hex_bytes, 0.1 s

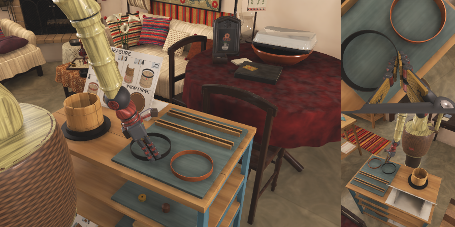R -71 716 894, 37 92 10, 27 -1 -96, 2. Base. Camera 766, -1 51 86, 100 1 0

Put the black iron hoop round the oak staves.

867807711800800800FF3800800800
